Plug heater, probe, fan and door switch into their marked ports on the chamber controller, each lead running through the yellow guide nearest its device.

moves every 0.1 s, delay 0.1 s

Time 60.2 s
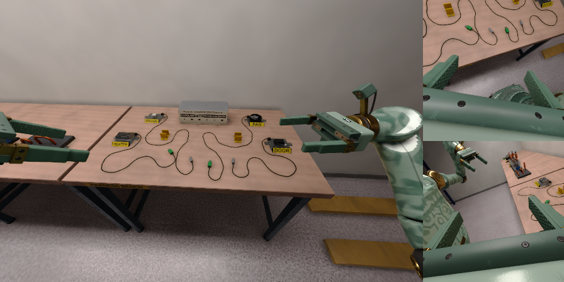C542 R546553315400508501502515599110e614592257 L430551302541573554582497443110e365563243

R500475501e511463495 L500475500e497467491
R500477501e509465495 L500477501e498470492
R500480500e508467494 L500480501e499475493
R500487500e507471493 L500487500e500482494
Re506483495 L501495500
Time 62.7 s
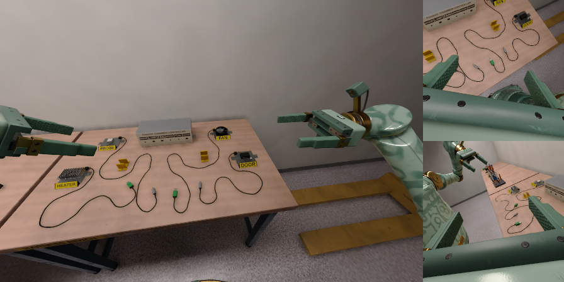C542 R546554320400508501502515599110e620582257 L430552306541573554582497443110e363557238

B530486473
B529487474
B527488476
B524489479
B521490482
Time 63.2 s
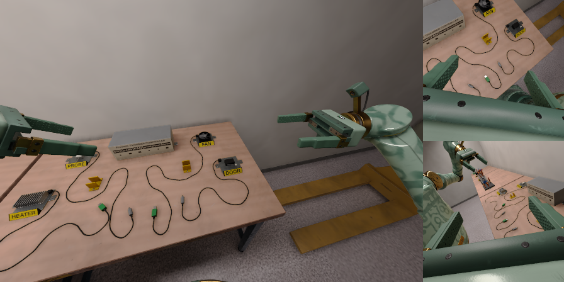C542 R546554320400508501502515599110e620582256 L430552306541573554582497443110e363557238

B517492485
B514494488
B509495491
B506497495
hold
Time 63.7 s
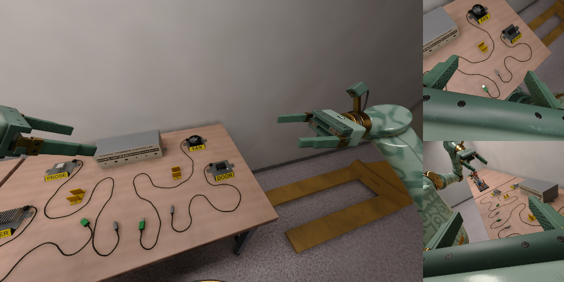C542 R546554320400508501502515599110e621581257 L430552306541573554582497443110e364557240

hold
hold
hold
hold
hold
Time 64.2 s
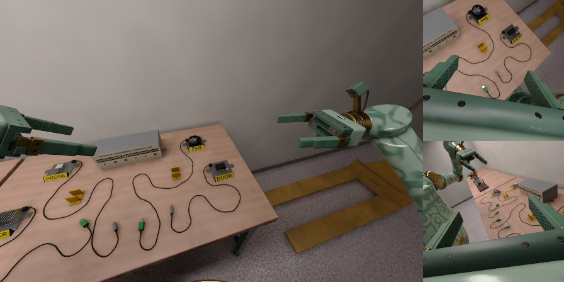C542 R546554320400508501502515599110e621582257 L430552306541573554582497443110e364557241

hold
L502499500501502499500
L506498500501504498500
L510497500502506496500e501502500
L513495500503508495500e500503499
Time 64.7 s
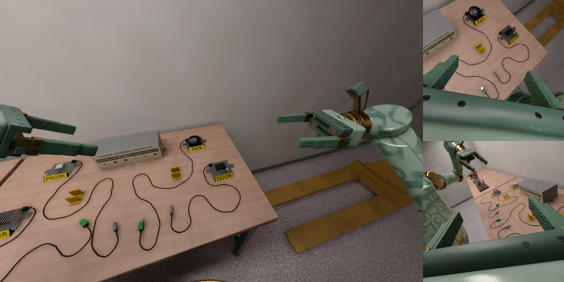C542 R546554320400508501502515599110e621582257 L432552306544572553580496440110e364558241

L516493499504510493500e500505498
L519490499506511490500e503506500
L522487499507512488500e502509499
L524483498508513486500e502509499
L524479498508513483500e503511500
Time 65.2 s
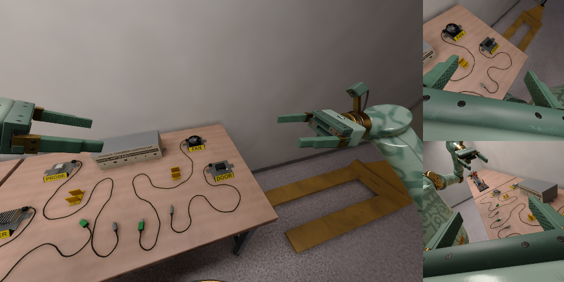C542 R546554320400508501502515599110e621582257 L441547306564558549566491425110e365560241

L523473498509513480500e503513500
L520468498511511477500e504513498
L516462499511509475500e503514498
L510457501511506472500e504515498
L502453505511503468500e505515497
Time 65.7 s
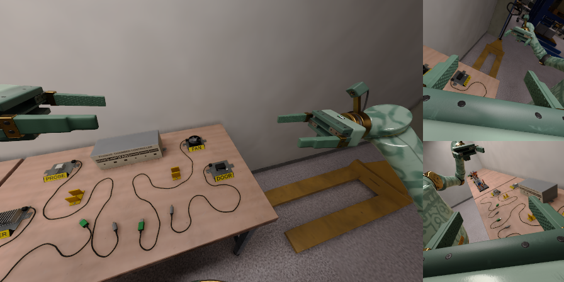C542 R546554320400508501502515599110e621581257 L452531306589520542545484412110e366565240

L491451509510500466500e506516497
L479452515508495465500e506517497
L467455521506490463500e507517496
L455463528502486463500e507517495
L444474534498482464500e507516495
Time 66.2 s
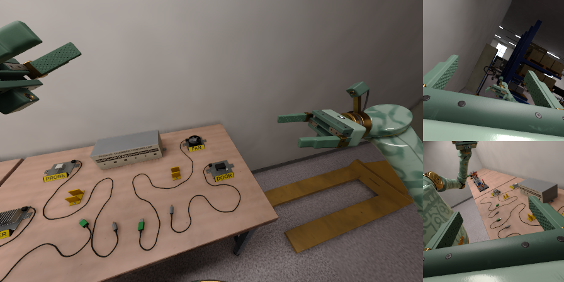C542 R546554320400508501502515599110e621582257 L442507313578460548539471412110e368572239

L434489540493478465500
L427506543488475467500e508516493
L424524544483473469500e508516493
L425545542477472473500e508515493
L430563537472473477500e508515493
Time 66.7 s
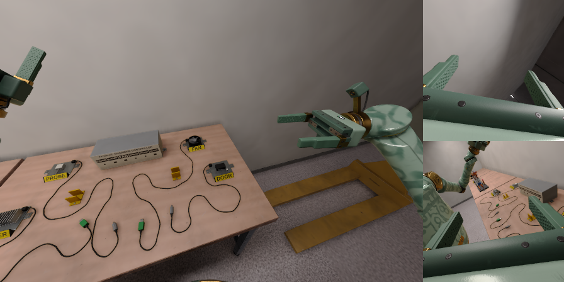C542 R546554320400508501502515599110e621581257 L407509334521443580544433440110e372580236

L436577530468474481500e508514493
L445583521467476486500e508512496
L454585512465478491500e508511499
L463585503464481494500e507510501
L472583494463485496500e507509501
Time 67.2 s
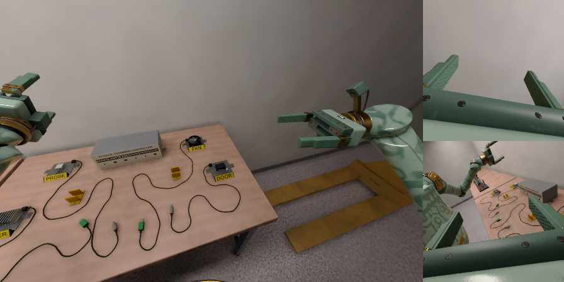C542 R546554320400508501502515599110e621582257 L378549346472496596535407506110e376587233

L480581486462489498500e507509502
L487575480462493500500e507508502
L492567477464496502500e506507504
L495555476467499503500e505506505
L497548475469501504500e505506506
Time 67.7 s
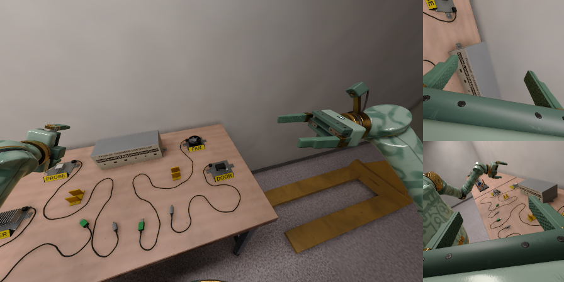C542 R546554320400508501502515599110e621582257 L370588337459553574530431566110e380592233

L498540475471503504500e505506507
L499533476473504504500e505505507
L500527477475505504500e505504506
L500522479478506504500e504504505
L500517482481506504500e504504505
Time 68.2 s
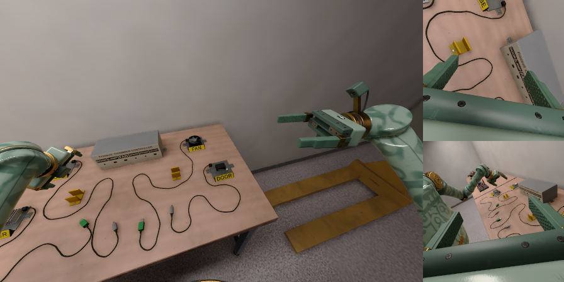C542 R546554320400508501502515599110e621582257 L370606325458579545540472587110e383595236

L500514484484506503500e503504504
L501511487486506503500e503502503
L500508490489505502500e502502503
L500505492492504502500e502501503
L500504494494503501500e501502502
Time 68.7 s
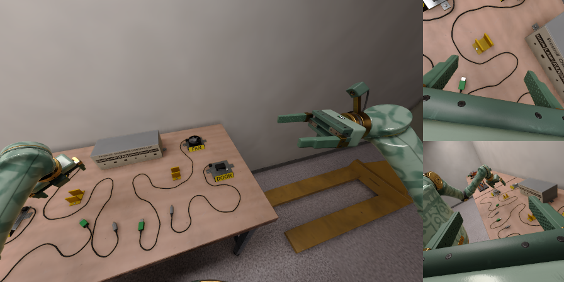C542 R546554320400508501502515599110e621581257 L370612318457586529550496586110e384596238

hold
hold
L500500499500499500495
L498503498500497500500
L496507497500493500483
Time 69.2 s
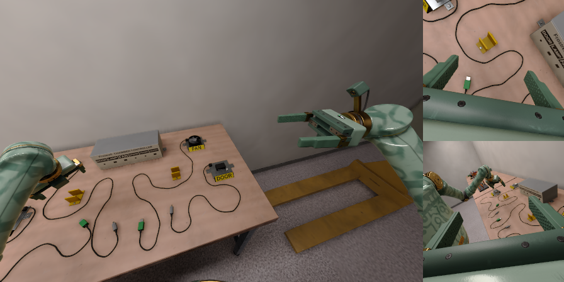C542 R546554320400508501502515599110e621581257 L370613317457587526551500586105e385597238

L492512494499488499500
L490515492499484498488
L489517491500482498500
L489518491500481499487
L488519491500480498500e512509505
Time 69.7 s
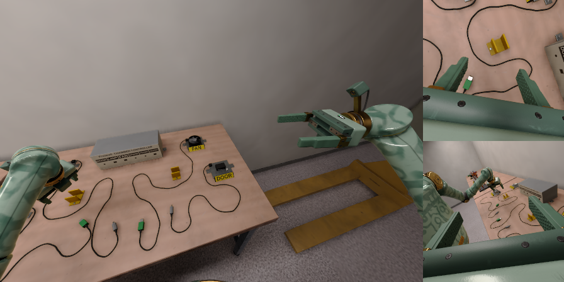C542 R546554320400508501502515599110e621581257 L365620314454588514528500596068e387599239

L489519491499480498488
L489519490499481498500
L489519490500481499487
L489518490500481499500
L490518491500481498489
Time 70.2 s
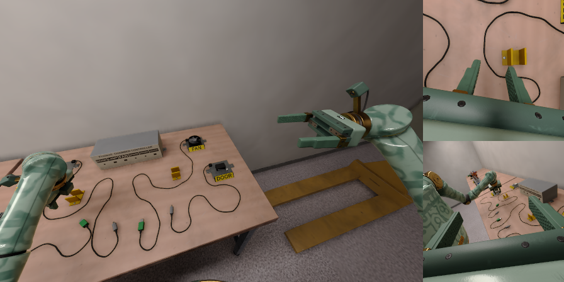C542 R546554320400508501502515599110e621582257 L359631309455589497493500600043e392603242

L490518492501481498500
L491517492501482499494
L493513493500486499500
L495509495500490499500
hold
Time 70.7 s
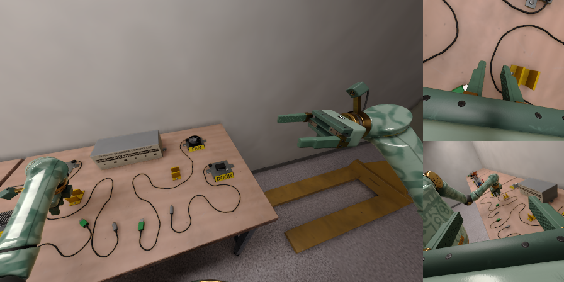C542 R546554320400508501502515599110e621582257 L355639305460590484464500593026e395604245

L499501499
hold
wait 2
L497509499500501500500
L493518498500502500500
L490527497500503500500
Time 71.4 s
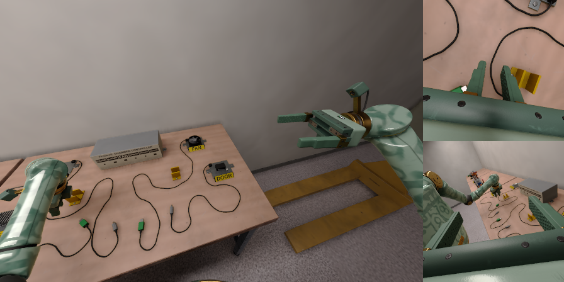C542 R546554320400508501502515599110e621582257 L354641305461591484462500592026e394604245

L489531497501504500500
L493526498
L497517499
L500509500
hold
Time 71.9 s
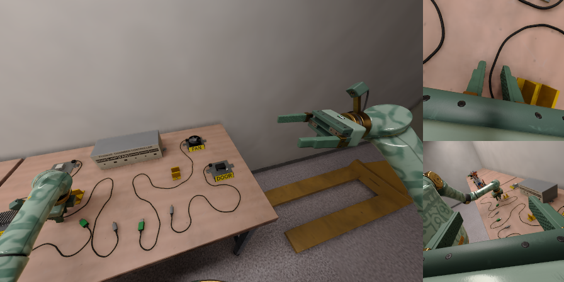C542 R546554320400508501502515599110e621582257 L350654304460591486466500594026e391602242

hold
L501504500500500500474
hold
hold
hold
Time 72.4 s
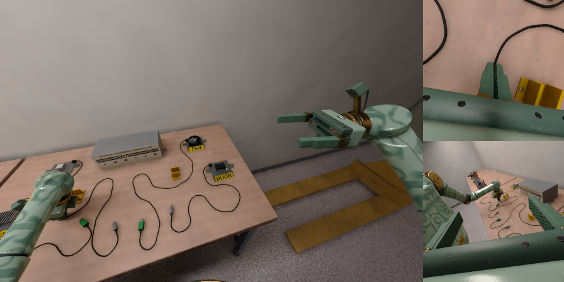C542 R546554320400508501502515599110e620582258 L350654304460590485466501594002e390602242

hold
hold
L497494504
L497482505
L498465506
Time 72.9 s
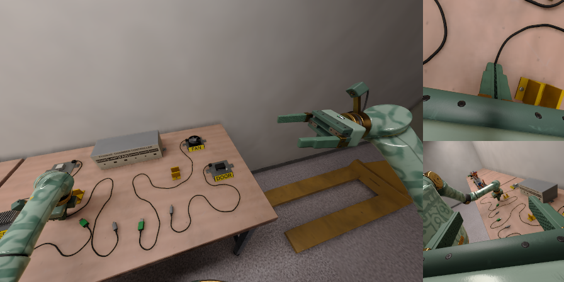C542 R546554320400508501502515599110e621582257 L350653304460590485466500594001e391602242

L500454509500502500500
L498457522500506500500
L496469537500511500500
L501488546500513500500
L509505544500512500500
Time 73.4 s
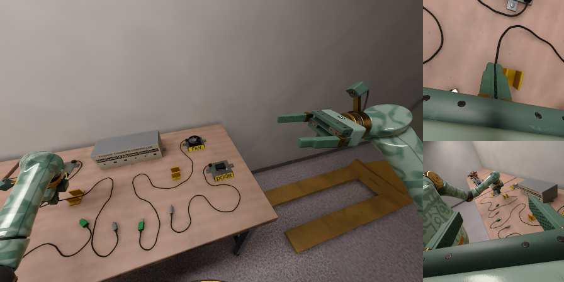C542 R546554320400508501502515599110e621582257 L349635313459590489474500597001e389598250

L519518531500508500500
L524525516
L518530506
L508531502
L502528501
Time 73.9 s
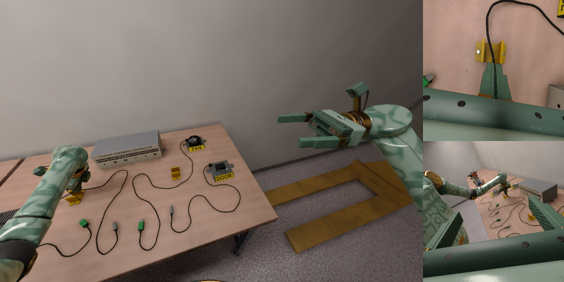C542 R546554320400508501502515599110e621582257 L357643327458590493485500599001e393597259

L501523500
L501513500
hold
hold
hold
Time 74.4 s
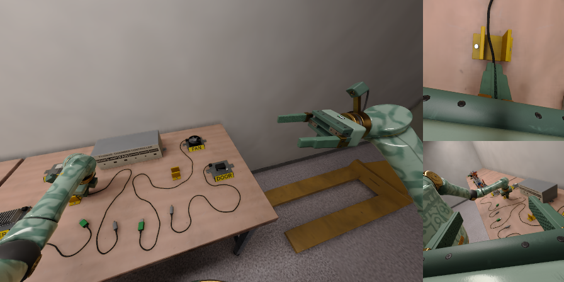C542 R546554320400508501502515599110e621582257 L358653327458591494485500599001e394598259

hold
L500500499500500500535
hold
hold
hold
L502495500500500499500
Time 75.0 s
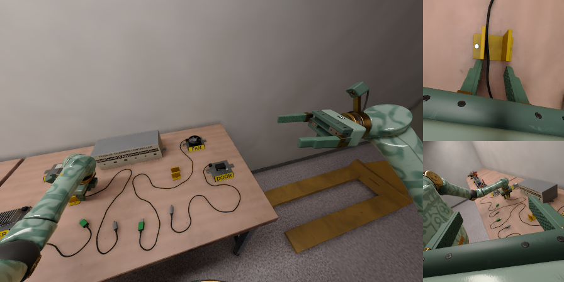C542 R546554320400508501502515599110e621582257 L358653327458591494485500599036e394598259

L505487501501499497500
L511476502501499494500
L517465502501498491500
L526461502502498488497
L538464502502497487500e522510512
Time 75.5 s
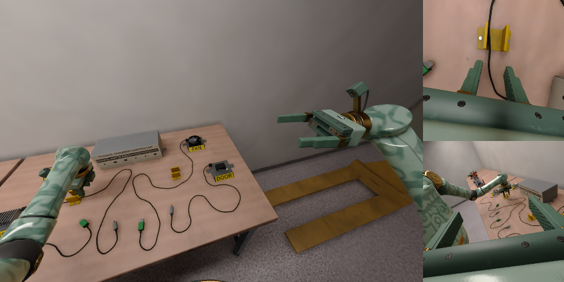C542 R546554320400508501502515599110e621582257 L363642328467594495483500599036e394598260

L548475501502497487496e533515514
L554488501502497487500e541518513
L558496502502497487500e538516509
L559499503502497488500e511507498
L559500503502498487496e487498490
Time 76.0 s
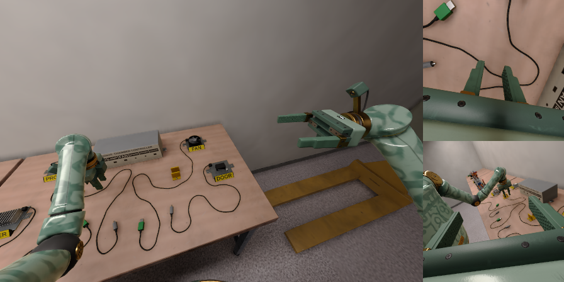C542 R546554320400508501502515599110e621582257 L389633329489599499478499598031e410605264

L559503501502498486500e481495489
L560504501503497485500e486497492
L560505503503497485500e491499494
L561506503504497484500e502504495
L559507503504497483500e517511494
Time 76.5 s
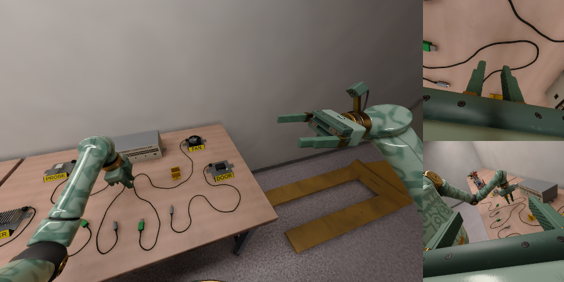C542 R546554320400508501502515599110e621581257 L419635330512599504474499597027e404605260

L559508502504497483500e529516494
L557507503504497485500e533517493
L548506503504497487500e530514493
L535503502504498490500
L521502501502498494500
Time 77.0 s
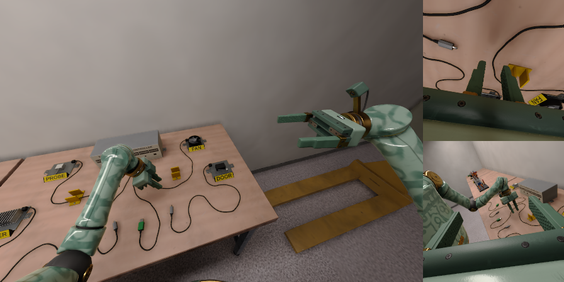C542 R546554320400508501502515599110e621582257 L447638332537592512469500595027e417611258

L509501500
hold
hold
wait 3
L499499499
hold
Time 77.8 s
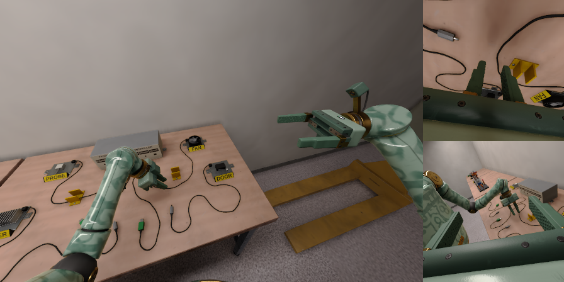C542 R546554320400508501502515599110e621582257 L451639332540591514467500595027e420613257

hold
hold
L504505503500502500500
L508510507500503500500
L513518511501505500500
L515524512501505500500
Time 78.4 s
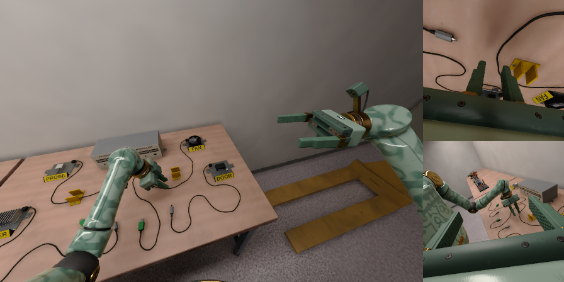C542 R546554320400508501502515599110e621582257 L452641333540591513470500595027e421613258

L512526508500504500500
L505524504e510502500
L501519501
L500513499
L500507499
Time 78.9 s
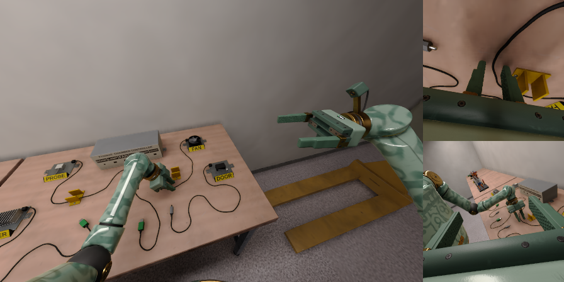C542 R546554320400508501502515599110e621582257 L456653337541591510475500597027e427613260

hold
L500504499500500500473
hold
hold
L500504501
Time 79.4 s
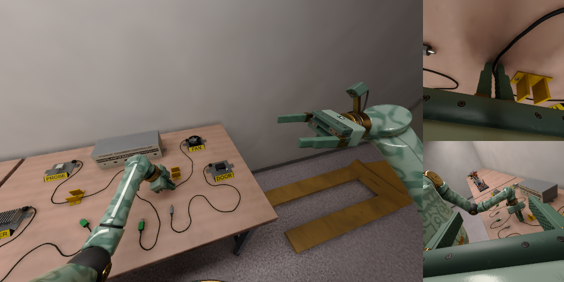C542 R546554320400508501502515599110e621582257 L456654337541590511475500597002e427613260

hold
hold
L502495503
L504484504
L507467506
L508455509500499500500e501492518
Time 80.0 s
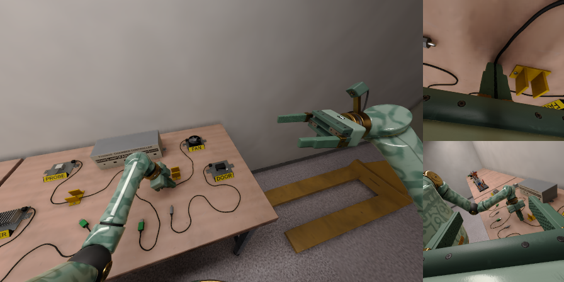C542 R546554320400508501502515599110e621582257 L457650338541591511475500597002e427613260

L506456522500495500500e505487528
L501467534500491500500e507483533
L491486539500489500500
L481504534500489500500
L475518517
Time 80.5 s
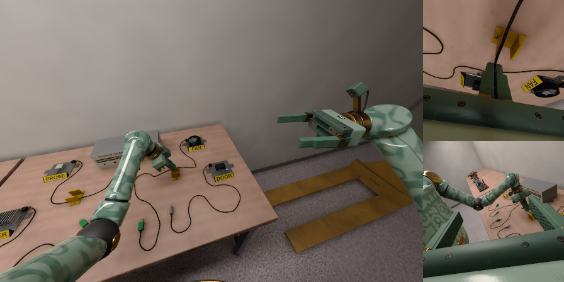C542 R546554320400508501502515599110e621582257 L457634352539591515463500593002e428606273

L473525502501497500500
L481530496
L492530497
L498528499
L499523499
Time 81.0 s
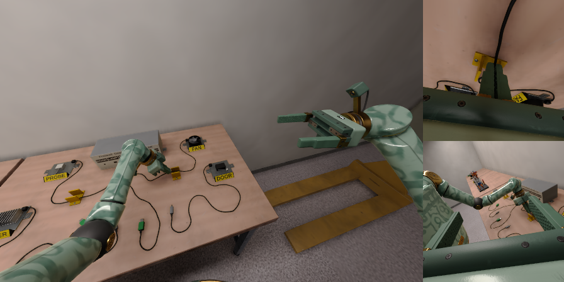C542 R546554320400508501502515599110e621582257 L448648354539591517459500591002e425606273

L499513499
hold
hold
hold
hold
L500499500500500500534
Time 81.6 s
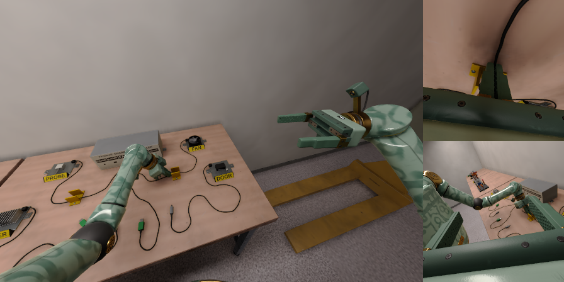C542 R546554320400508501502515599110e621582257 L448653354539591517459500591002e426607272

hold
hold
hold
L504499491
L501492490498503501500
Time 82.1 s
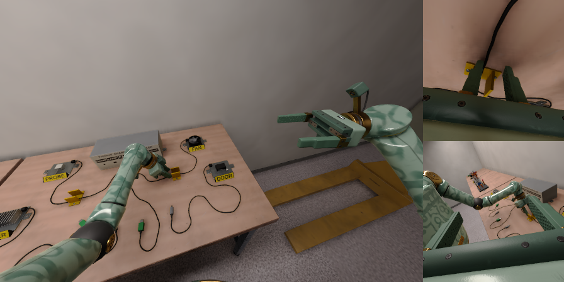C542 R546554320400508501502515599110e621581256 L447653355538591520458498591033e426606271

L498483488497505502500
L491467485496508504500e495496505
L484455483496509506500
L477460484495511508500
L471469481495512510500
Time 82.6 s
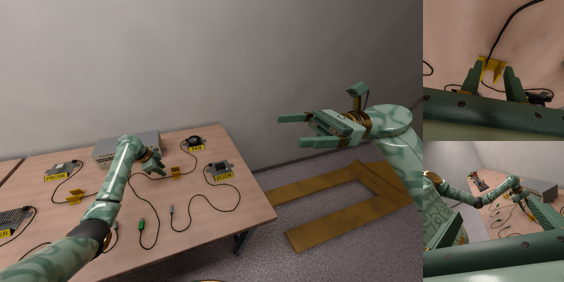C542 R546554320400508501502514599110e621582258 L443639351532594513466498594036e423606274

L466480473496513512500
L464489467497514513503e458491486
L463495465497514513500e447485481
L462498466497514513500e447482478
L462499466498514513500e456484476
